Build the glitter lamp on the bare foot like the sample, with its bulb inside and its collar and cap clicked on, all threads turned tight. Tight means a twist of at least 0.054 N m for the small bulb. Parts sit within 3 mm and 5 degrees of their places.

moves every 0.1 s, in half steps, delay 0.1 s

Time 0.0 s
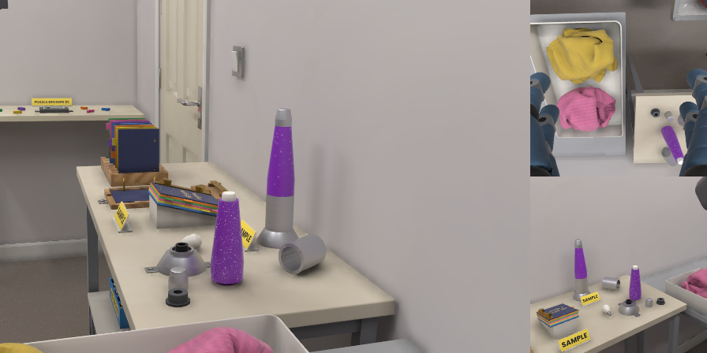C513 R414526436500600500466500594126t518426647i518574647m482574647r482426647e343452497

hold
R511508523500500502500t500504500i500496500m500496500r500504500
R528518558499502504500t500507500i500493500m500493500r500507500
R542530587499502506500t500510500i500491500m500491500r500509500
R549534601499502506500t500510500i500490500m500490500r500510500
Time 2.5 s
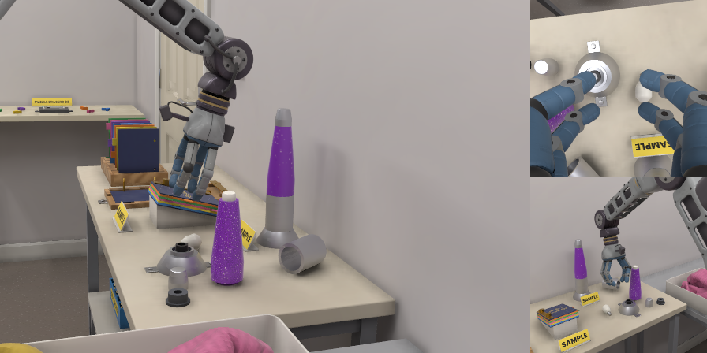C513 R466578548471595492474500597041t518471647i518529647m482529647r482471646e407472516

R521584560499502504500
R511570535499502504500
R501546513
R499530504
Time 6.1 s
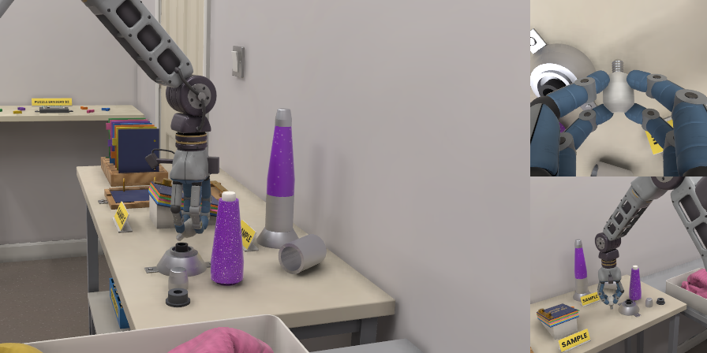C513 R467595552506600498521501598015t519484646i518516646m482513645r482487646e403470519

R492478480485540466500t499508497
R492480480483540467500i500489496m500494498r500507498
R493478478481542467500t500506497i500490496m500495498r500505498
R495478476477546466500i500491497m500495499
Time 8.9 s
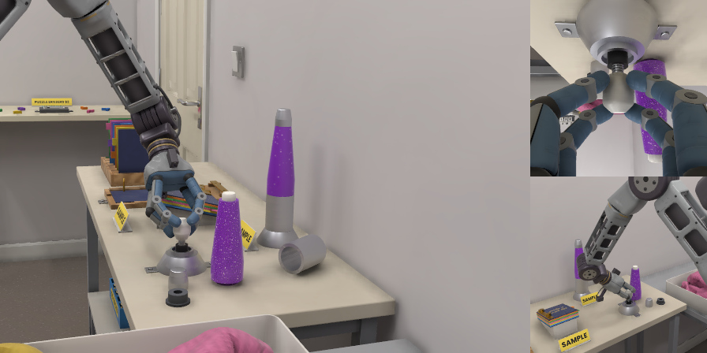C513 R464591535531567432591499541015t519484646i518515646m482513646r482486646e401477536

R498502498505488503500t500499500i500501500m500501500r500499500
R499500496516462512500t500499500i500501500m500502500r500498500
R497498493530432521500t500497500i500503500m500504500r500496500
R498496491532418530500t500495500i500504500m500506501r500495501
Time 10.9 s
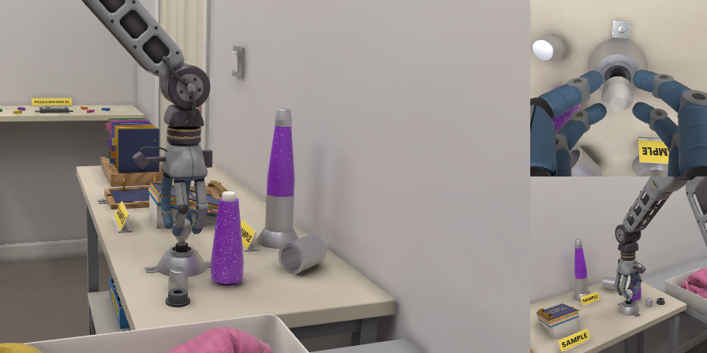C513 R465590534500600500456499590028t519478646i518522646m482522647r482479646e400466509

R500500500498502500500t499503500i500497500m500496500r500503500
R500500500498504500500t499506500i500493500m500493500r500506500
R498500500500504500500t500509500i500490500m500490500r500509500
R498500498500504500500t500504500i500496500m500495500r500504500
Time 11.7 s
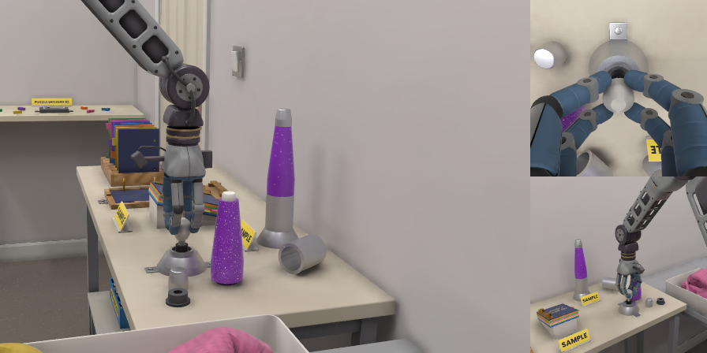C513 R464590534500600500465500594011t518486646i518513647m482513647r482487646e399465509

R500502500500610500500t500505498i500492497m500492496r500507497
R500500500500618500500
R500500500500618500500t500505498i500492497m500492497r500508497
R500500500500618500500t500506497i500491496m500491496r500509496
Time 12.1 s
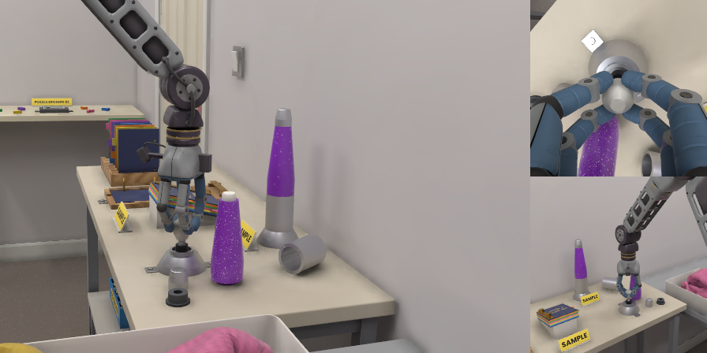C513 R464591534500600500541500591007t518488646i518511646m482510645r482489645e400466509

R500500500500620500500i500491496m500490496r500510496
R500500500498620500500
R500500500498620500500
R500500500500618500500
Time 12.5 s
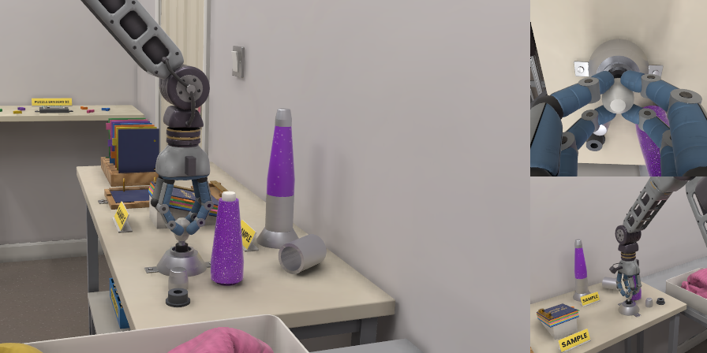C513 R465591534500600499595500531005t519489645i518510645m482510645r482490645e400466509

R500500500500618498500
R500500502500618500500
R500500502500620500500
R500500500500620500500
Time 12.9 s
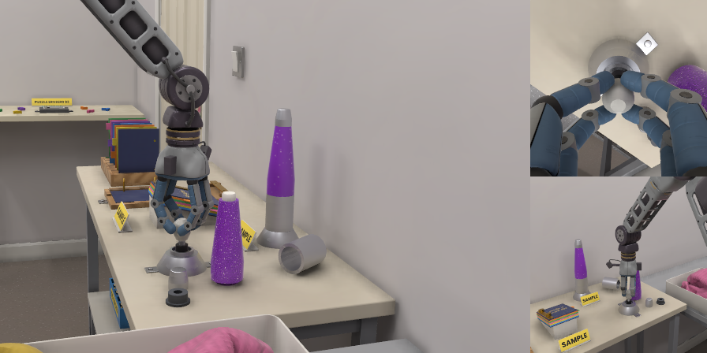C513 R464591534500600500587500451005t519489645i518510645m482510645r482490645e400466509

R500500500500620500500
R500500502500618500500
R500500502500618500500
R500500502500618500500
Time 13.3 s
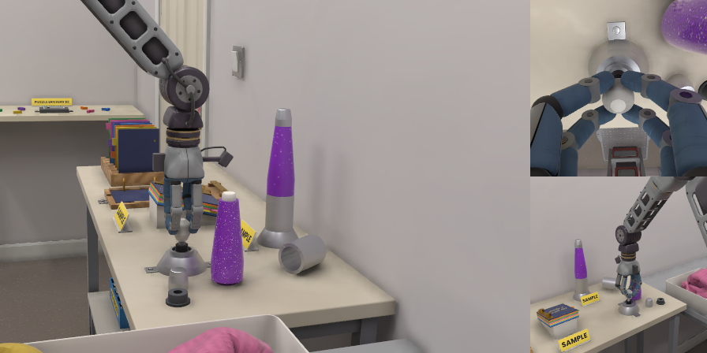C513 R464591534500600500531500405005t519489645i518510645m482510645r482490645e400466509

R500500500500620500500
R502500500498620500500
R502500502498604500500
R502500502500580500500
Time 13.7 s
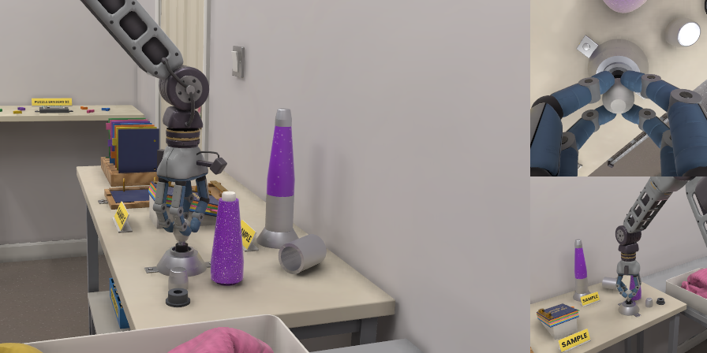C513 R464591534500600500442499418005t519489645i518510645m482510645r482490645e400466509

R500500500500556500500
R500500500500538500500
R500498500500522500500
hold
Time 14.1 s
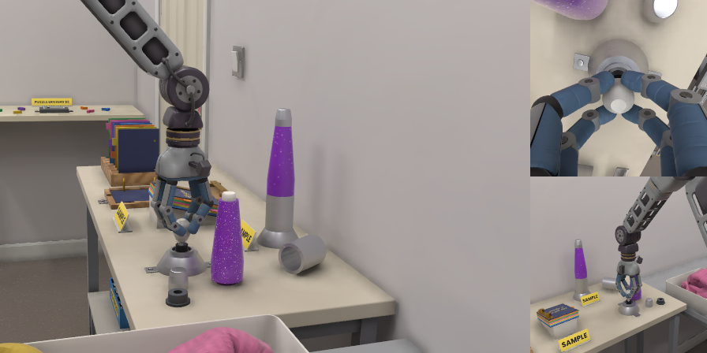C513 R464591534500600500417499444005t519489645i518510645m482510645r482490645e400466509

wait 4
R502498500
hold
hold
Rt500503499i500493498m500494498r500506498
R500498500500496498500t500501499i500498499m500498499r500502499
R500498500500490498500t500499500i500501500m500501500r500499500
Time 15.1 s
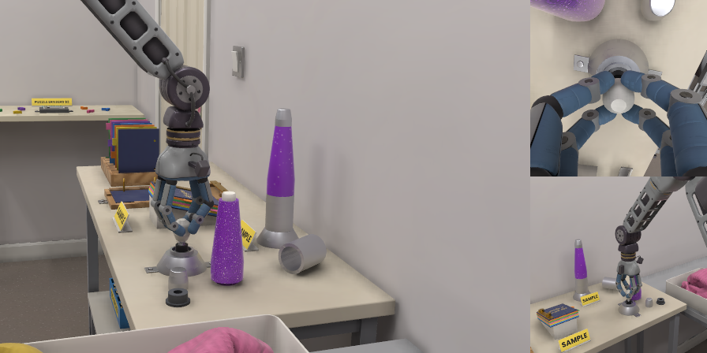C513 R464591534499600500416499446005t519489645i518510645m482510645r482490645e400466509

R502498500500476500500
R502498500500442500500t500499500i500501500m500501500
R500498500500406500500t500499500r500499500
R500500500500386500500t500496500i500502499m500503500r500496500
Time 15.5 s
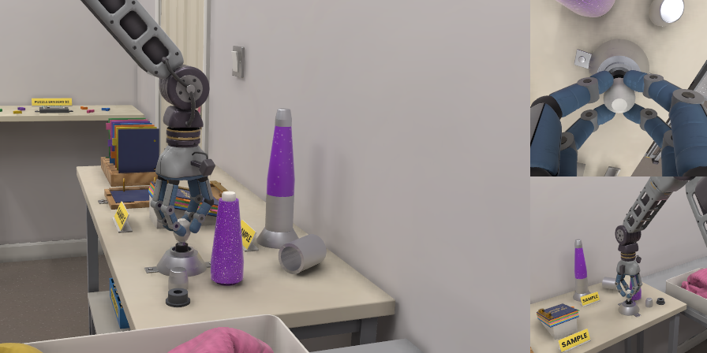C513 R465591534500600500428500430009t519488645i518513646m482512646r482489645e400466509

R500500500500382500500t500493501i500507500m500508500r500492500
R500500498500382500500i500508500m500510500r500492500
R500500498500382500500i500506501m500509500r500495501
R500500500500380500500t500498501m500503501
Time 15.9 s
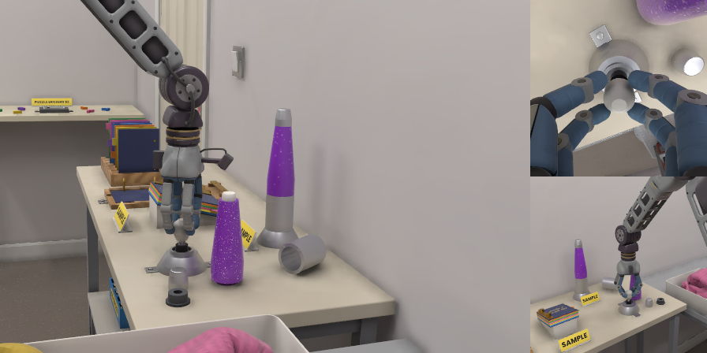C513 R464591534500600500501500400021t519481646i518519646m482518646r482482645e399465509

R500500500500380500500r500499501
R500500500500380500500
R500500500500382500500m500499500
R500500500500382500500
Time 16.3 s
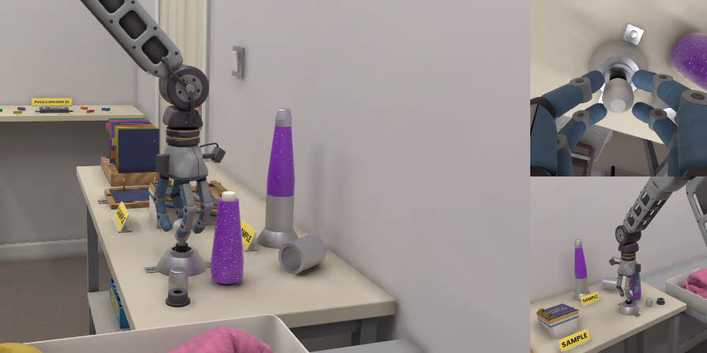C513 R465591534500600500575500434025t519479647i518521646m482522647r482479646e399465509

R500500500500382500500
R500500500500380502500
R500500500500380502500
R500500500500382500500
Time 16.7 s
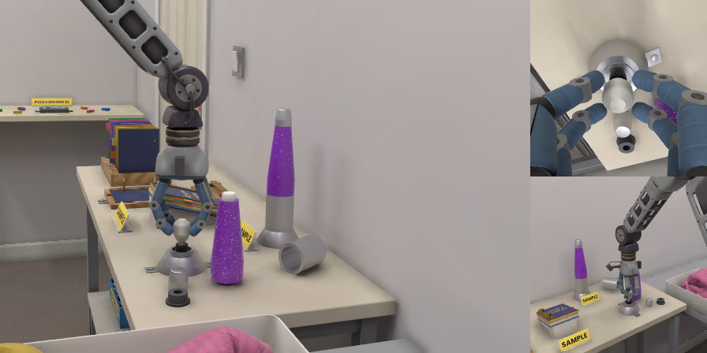C513 R465591534500600500600500500026t519479647i518521646m482521647r482479647e399465509

R500500500500382500500
R500500500500382500500
R500500500500380500500
R498498500500380500500
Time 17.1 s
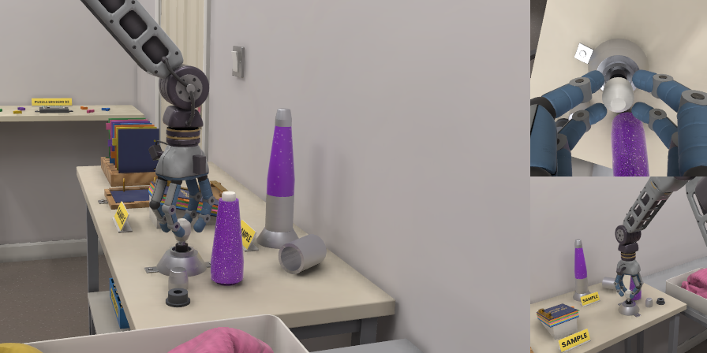C513 R465591534500600500559500581026t519479647i518521646m482521647r482479647e399466509

R500500500500382500500
R500500500500382500500
R500500500500382500500
R500498500500380500500
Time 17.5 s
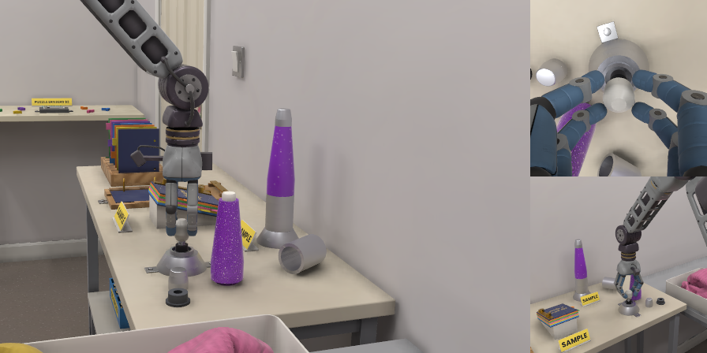C513 R464591534500600500490500600026t519479647i518521646m482521647r482479647e399465509

R500500500500380500500
R500500500500382500500
R500500500500386500500
R500500500500402500500
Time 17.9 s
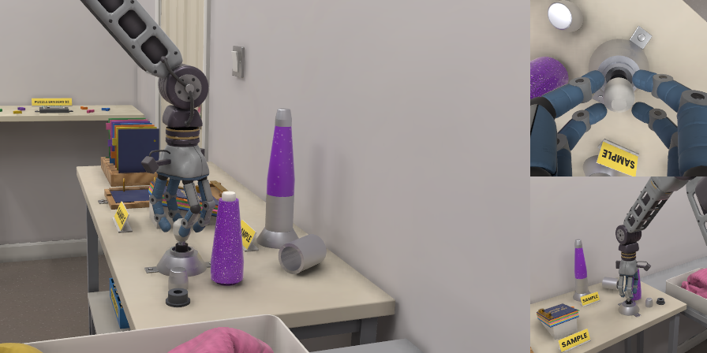C513 R464591534500600500419500559026t519479647i518521646m482521647r482479647e399465509

R500500500500424500500
R500500500500450500500
R500500500500468500500
R500500500500484500500
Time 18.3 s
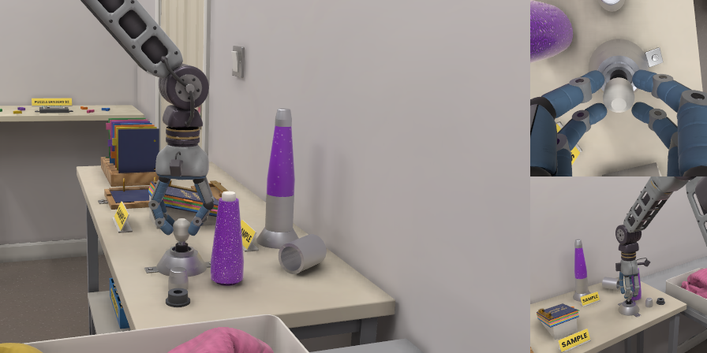C513 R464590534500600500400500500026t519479647i518521646m482521647r482479647e399465509

hold
hold
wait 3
R500502500
hold
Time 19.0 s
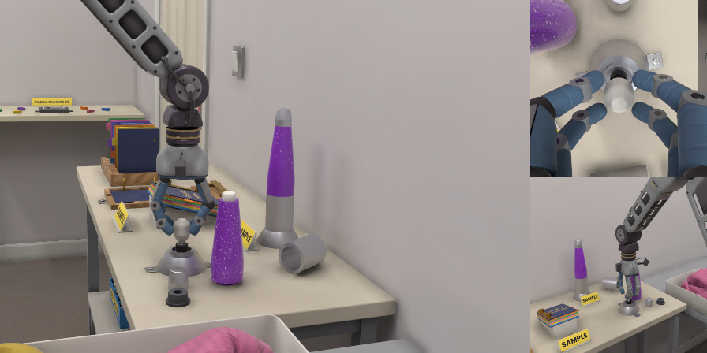C513 R464590534500600500401500490026t519479647i518521646m482521647r482479647e399465509

hold
hold
R500500500500502500500t499502500i500499500m500498500r500502500
R500500500500504500500t499505500i500495500m500495500r500505500
R500500500500504500500t500505500i500492500m500491500r500508500
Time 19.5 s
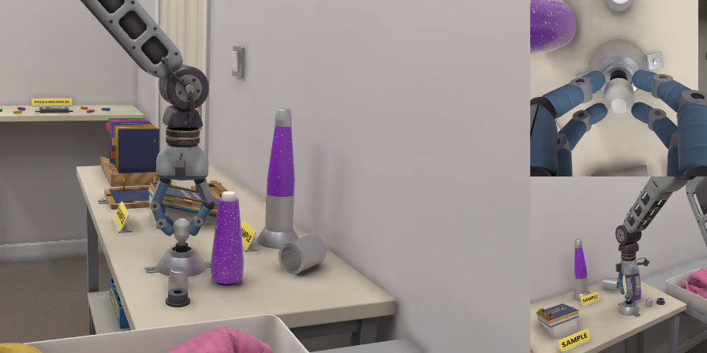C513 R464591534500600500400500490025t519480647i518521646m482521647r482480647e399465509

R500500500500506500500t500505500i500495500m500495500r500505500
R500500500500514500500t500505500i500495500m500495500r500505500
R500500500500530500500t500502500i500498500m500498500r500501500
R500500500500564500500t500503499i500494498m500493498r500506498
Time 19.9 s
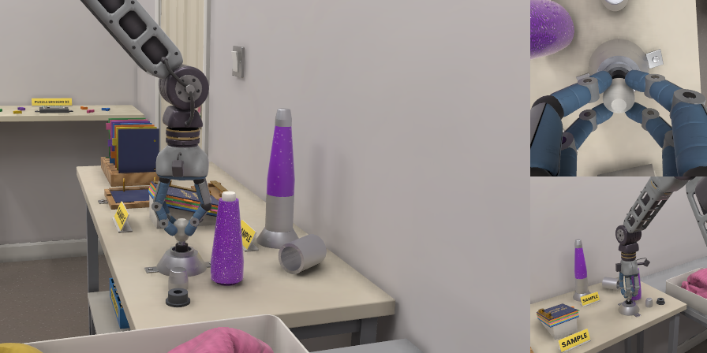C513 R464591534500600500400500498011t518487647i518514647m482514647r482487647e399465509

R500500500500596500500t500506497i500490496m500489496r500510496
R500500500500614500500t500509496i500488495m500487494r500513494
R500500500500618500500i500490496r500511495
R500500500500618500500t500507497m500489495
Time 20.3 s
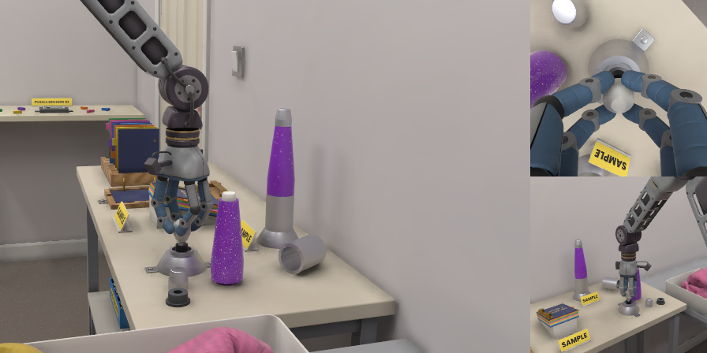C513 R464591534500600500420500561005t519489646i518510645m482510646r482490645e399465509

R500500500500620500500
R500500500500620500500i500490496r500511496
R500498500500620500500
R500498500500618500500
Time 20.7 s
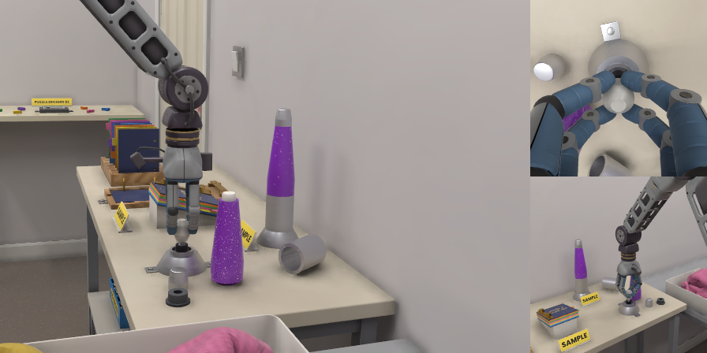C513 R464591534500600500492500600004t519490645i518510645m482510646r482490645e399465509

R500500500500618500500
R500500500500618500500
R500500500500620500500
R500500500500620500500
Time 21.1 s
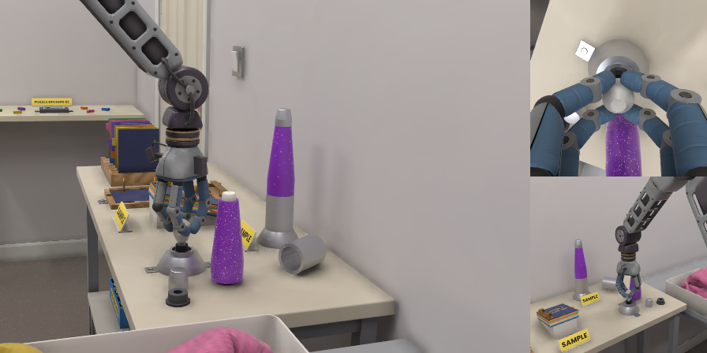C513 R464591534500600500568500573004t519490645i518510645m482510646r482490646e400466509

R500500500500620500500
R500500500500618500500
R500500500500618500500
R500500500500618500500
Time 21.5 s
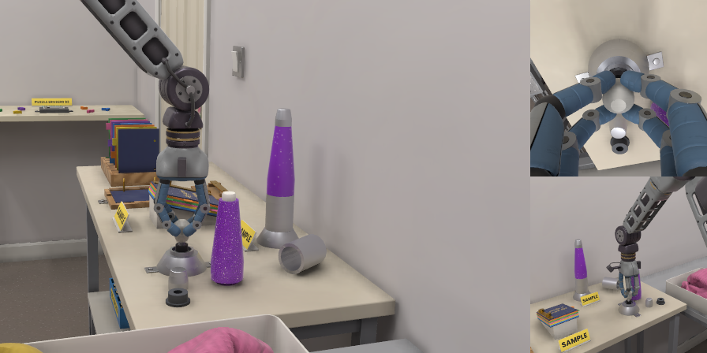C513 R464591534500600499600500499004t519490645i518510645m482510646r482490646e400466509

R500500500500620500500
R500500500500620500500
R500500500500620500500
R500500500500618500500
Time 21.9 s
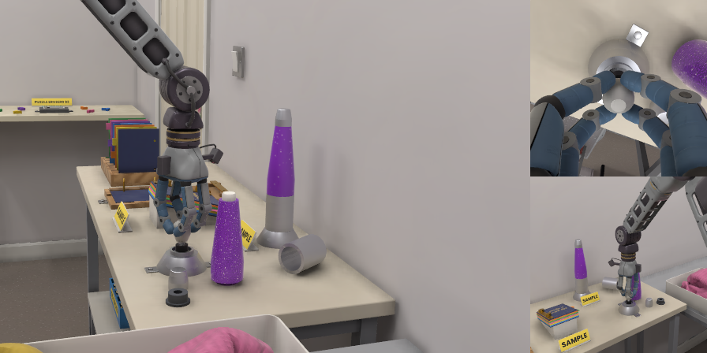C513 R464591534500600500566500425004t519490645i518510645m482510646r482490646e400466509

R500500500500618500500
R500500500498618500500
R500500500498620500500
R500500500500620500500
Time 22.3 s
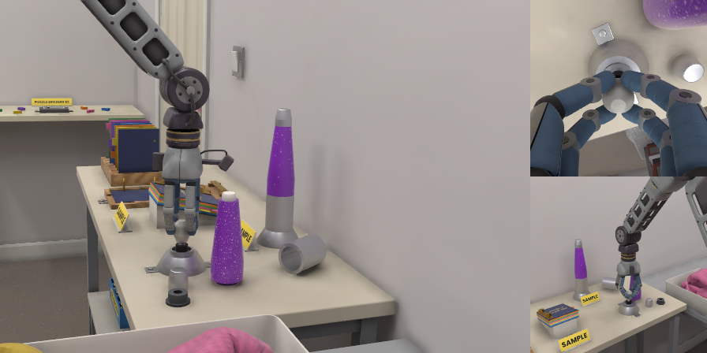C513 R464591534500600500489500401004t519490645i518510645m482510646r482490646e400466509

R500500500500616498500
R500500500500600500500
R500500500500578500500
R500500500500546500500
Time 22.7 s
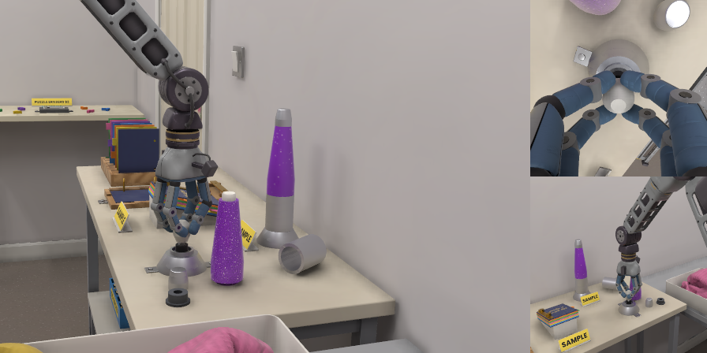C513 R464592534500600500424500435003t519490645i518510645m482510646r482490646e400466509

hold
hold
hold
R500500500500498500500t499504498i500493496m500491496r500508496
R500500500500494500500t499498500i500500499m500499499r500501499
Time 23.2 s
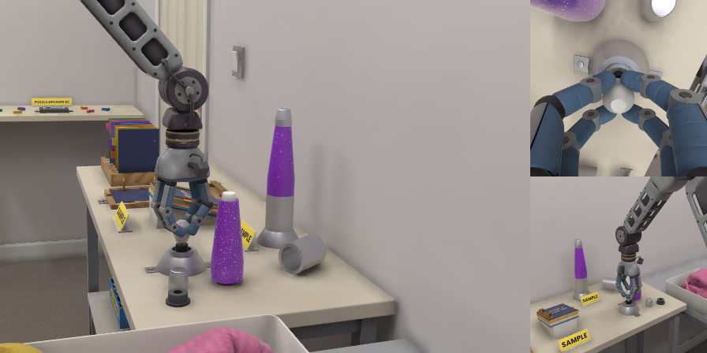C513 R464592534500600500416500446003t519490645i518510645m482510645r482490646e400466509

R500498500500488500500t500491501i500508501m500508501r500492501
R500498500500478500500t500490501i500511501m500511501r500489501
R500500500500444500500t500491501i500511502m500511501r500489501
R500500500500406500500t500496501i500506501m500506501r500494501
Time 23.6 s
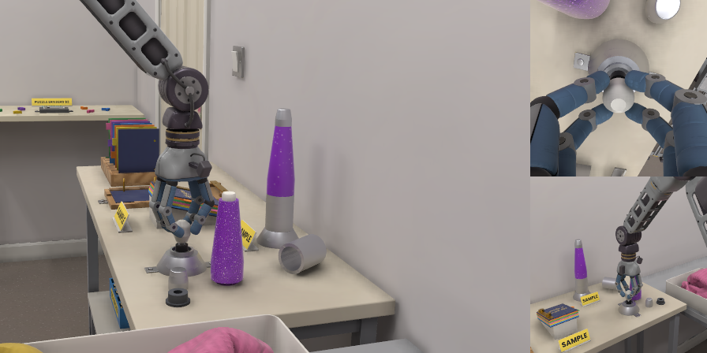C513 R464591534500600500421500439018t519482646i518516646m482516646r482484646e400466509

R500500500500386500500i500502500m500502500r500498500
R500500500500382500500
R500500500500382500500t500501500i500499500
R500500500500380500500
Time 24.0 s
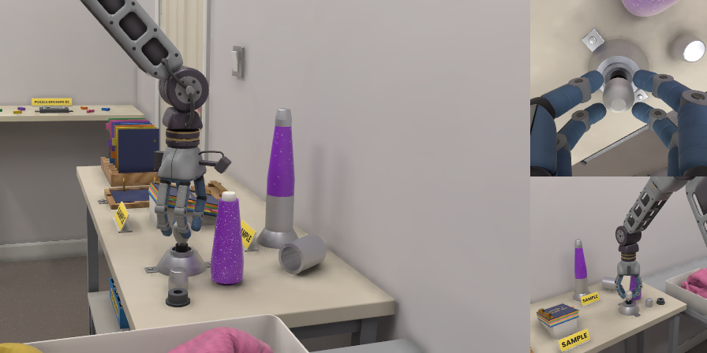C513 R464591534500600500481500402027t519478647i518522646m482521647r482479647e400466509

R500500500500380500500
R500500500500382500500
R500500500500382500500
R500500500500380500500
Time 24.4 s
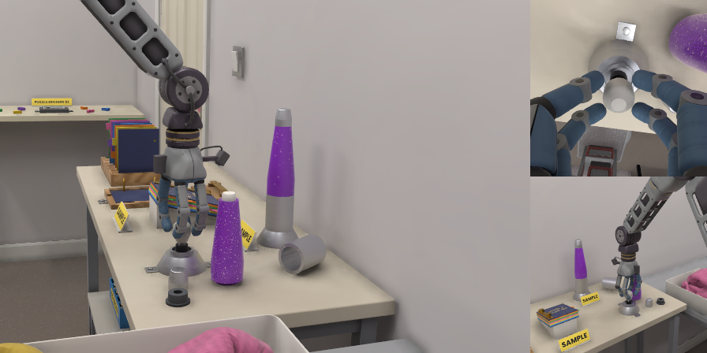C513 R464591534500600500560500420025t519479647i518521647m482521646r482479647e400466509

R500500500500380500500
R500500500500382500500
R500500500500382500500
R500500500500382500500
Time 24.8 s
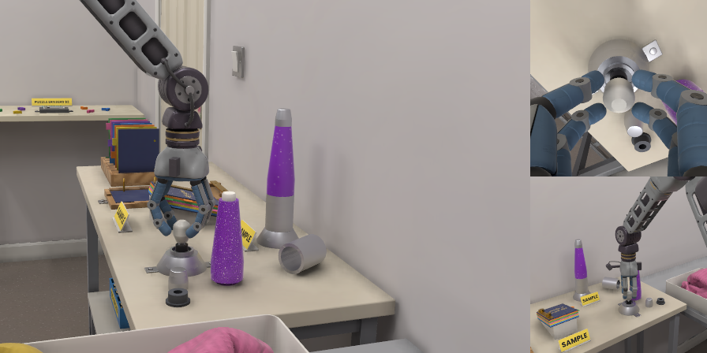C513 R464591534500600500600500491025t519479647i518521647m482521646r482479647e400466509

R500500500500380500500
R500500500500380502500
R500500500500382502500
R502500500500382500500
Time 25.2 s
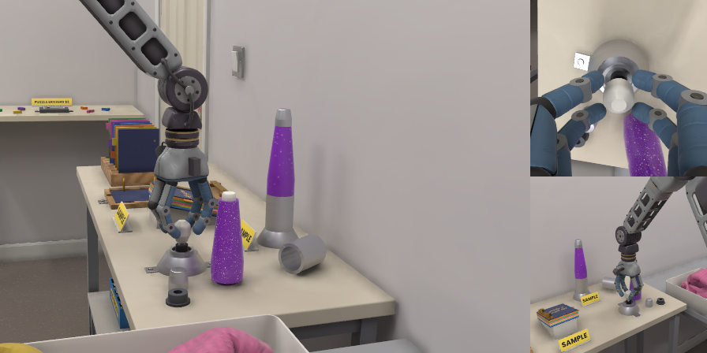C513 R464591534500600500573500568025t519479647i518521647m482521646r482479647e400466509

R500500500500382500500
R500500500500380500500
R500500500500380500500
R500500500500382500500
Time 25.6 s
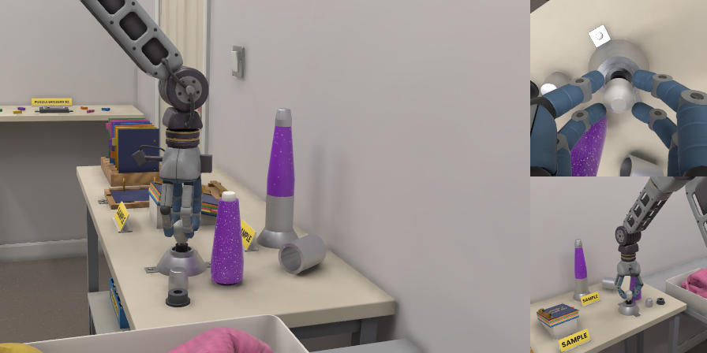C513 R464591534500600500499500600025t519479647i518521647m482521646r482479647e400466509

R500500500500382500500
R500500500500382500500
R500500500500380500500
R500500500500384500500
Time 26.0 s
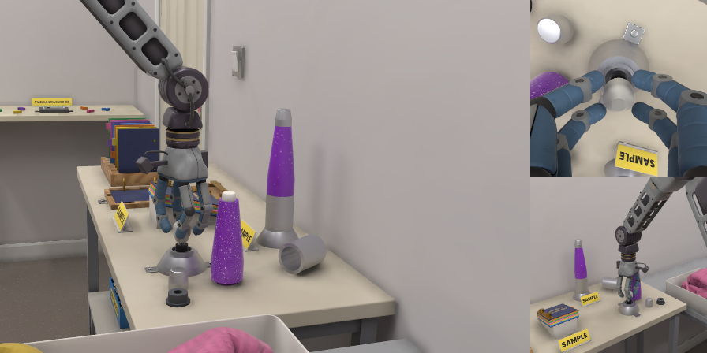C513 R464591534500600500433500574025t519479647i518521647m482521646r482479647e400466509

R500500500500398500500
R500500500500416500500
R500500500500442500500
R500500500500464500500
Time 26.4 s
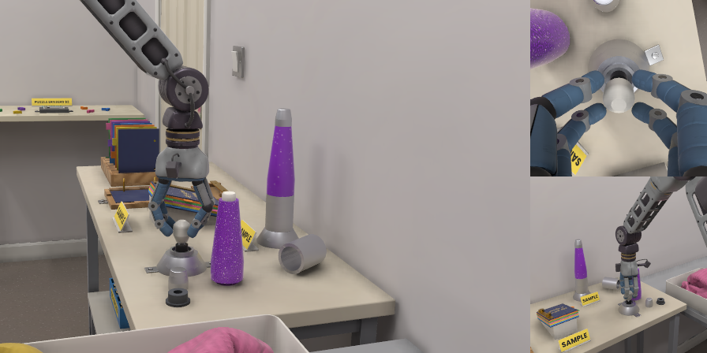C513 R464591534500600500400500501025t519479647i518521647m482521646r482479647e400466509

R500500500500482500500
hold
hold
R500500500500502500500t500502500i500498500m500499500r500502500
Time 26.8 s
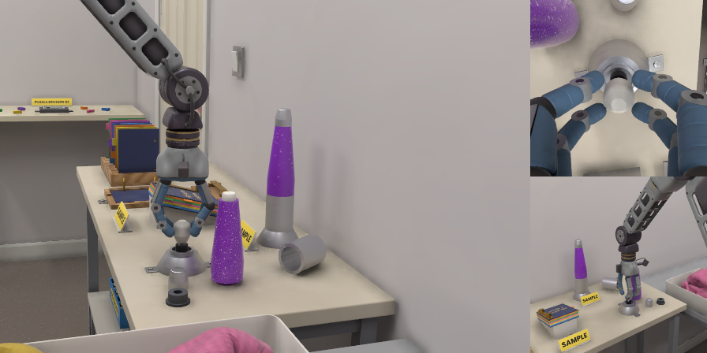C513 R464591534500600500401500484025t519479647i518521647m482521646r482479647e400466509

R500500500500504500500t500506500i500495500m500495500r500505500
R500500500500506500500i500495500m500492500r500508500
R500500500500508500500t500506500i500495500m500495500r500505500
R500500500500516500500t500505500i500495500m500495500r500505500
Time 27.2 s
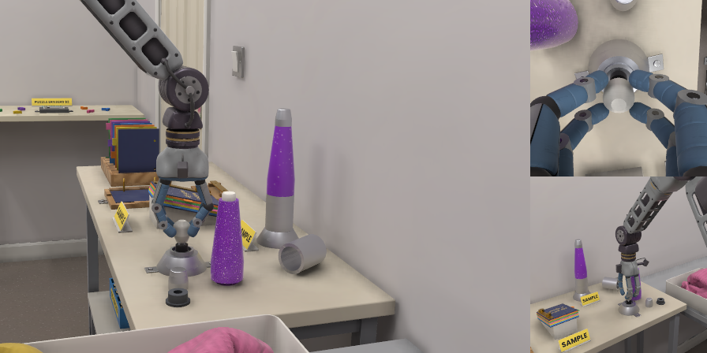C513 R464591534500600500401500486017t519484647i518517647m482517647r482483647e400466509

R500500500500530500500i500495500m500495500r500505500
R500500500500562500500t500503499i500496499m500496499r500504499
R500500500500596500500t500506497i500493497m500492497r500508497
R500500500500614500500t500507497i500492496m500492496r500508496
